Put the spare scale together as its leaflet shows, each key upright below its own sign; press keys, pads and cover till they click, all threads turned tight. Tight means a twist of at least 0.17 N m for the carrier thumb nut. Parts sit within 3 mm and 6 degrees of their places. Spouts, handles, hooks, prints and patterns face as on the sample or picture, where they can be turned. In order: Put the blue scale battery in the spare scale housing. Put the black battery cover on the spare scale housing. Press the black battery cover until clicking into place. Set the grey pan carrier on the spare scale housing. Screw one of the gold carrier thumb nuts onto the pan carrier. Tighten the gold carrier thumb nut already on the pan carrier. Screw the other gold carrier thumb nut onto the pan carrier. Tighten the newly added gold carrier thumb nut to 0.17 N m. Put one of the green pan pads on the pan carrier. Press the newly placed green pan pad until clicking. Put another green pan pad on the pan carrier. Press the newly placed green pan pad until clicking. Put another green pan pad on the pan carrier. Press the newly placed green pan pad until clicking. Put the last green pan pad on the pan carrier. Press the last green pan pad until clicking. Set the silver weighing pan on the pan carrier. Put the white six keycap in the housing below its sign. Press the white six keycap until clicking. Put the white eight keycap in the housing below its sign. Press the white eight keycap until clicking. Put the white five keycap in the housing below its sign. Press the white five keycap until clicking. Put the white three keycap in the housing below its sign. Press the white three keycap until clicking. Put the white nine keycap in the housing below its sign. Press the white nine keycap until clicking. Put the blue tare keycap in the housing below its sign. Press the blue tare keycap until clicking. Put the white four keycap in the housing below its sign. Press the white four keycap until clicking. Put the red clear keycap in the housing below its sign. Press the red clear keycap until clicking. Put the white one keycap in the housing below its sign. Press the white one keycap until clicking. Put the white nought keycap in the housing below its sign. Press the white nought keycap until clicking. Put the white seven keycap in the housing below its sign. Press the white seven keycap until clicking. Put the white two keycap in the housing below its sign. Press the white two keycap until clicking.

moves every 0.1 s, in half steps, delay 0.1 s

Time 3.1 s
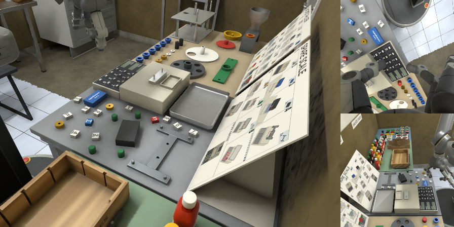C538 R446579434500600500441500581046t500462663i530625657m500532660r470625657e385446390

R501546447500464500500t500496504i500499500m500500499r500499500
R501546447500464498500t500499498m500502500
R501546447500464498500t500500496i500501499m500505502r500501499
R501546447500468500500t500502497i500503497m500499500r500503497
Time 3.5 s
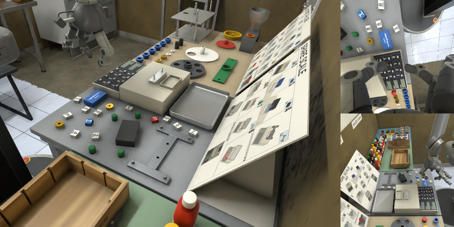C538 R447589422500600501421500561043t500464661i530620661m500530659r470620661e390448385

R501546447498474500500t500507498i500501499m500486495r500501499
R500542451498482500500t500501499i500504497m500501500r500504497
R499538457500492500500t500506497i500503498m500496499r500503498
R501532472500498498500t500498499i500505496m500508503r500505496
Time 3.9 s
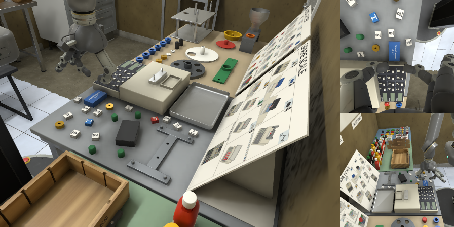C538 R447599411500600500411499546034t500468658i530621660m500525658r470621660e397452380

R500526488
R498522500t500497501
R500520500i500501499r500501499
R500516500
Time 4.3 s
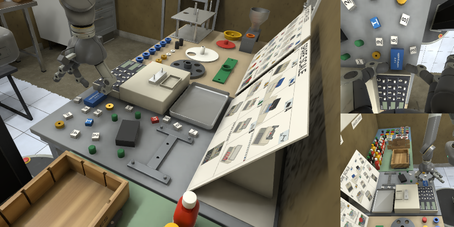C538 R447605409500600500411500546041t500467658i530624657m500531660r470624657e401454380

hold
hold
hold
hold
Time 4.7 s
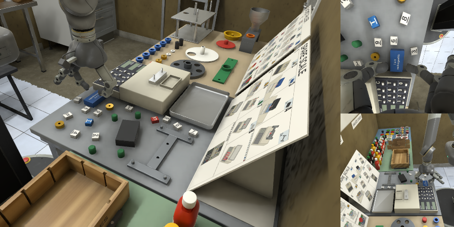C538 R447606409500600500411500546042t500466658i530625657m500531660r470625657e402454380

R500506502
R499512504
R500518502
R500520500
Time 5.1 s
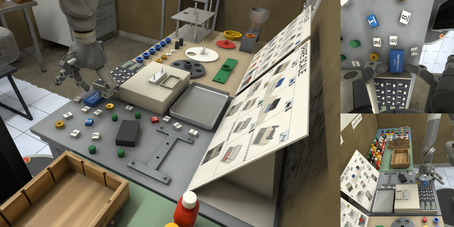C538 R447609409500600500411500546042t500466658i530625657m500531660r470625657e404455381

R498518500
R500512500t500506500m500496500
R500508500t500507500m500495500
R500504500
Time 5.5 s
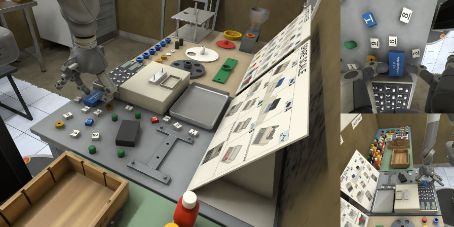C538 R447612409500600500411500546036t500469658i530625657m500528660r470625657e406457381

Rt500499500m500495500
Rt500498500m500499500
Rt500500499i500498502m500497499r500498502
Rt500502499i500494505r500494505
Rt500503499i500493506m500496499r500493506
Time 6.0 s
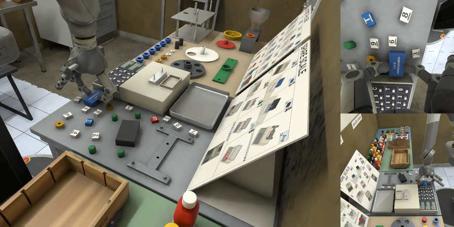C538 R447612409501600500411500546033t500470658i530624658m500526660r470624658e406457381

Ri500493506m500496499r500493506
R500498500t500503499i500493506m500495498r500493506
R500482500i500495504r500495504
R500462500t500503499i500499501r500499501
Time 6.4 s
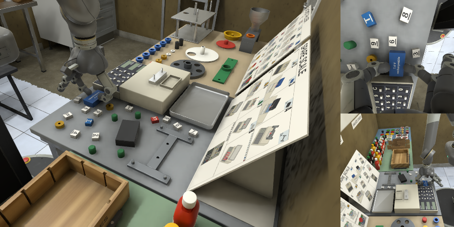C538 R447611409500600500411500546030t500471658i530616665m500524659r470616665e405456381

R506436501t500504499m500495499
R520416503i500500499m500494498r500500499
R551416509t500505498i500498501m500493497r500498501
R583430514t500506498i500497502m500492497r500497502
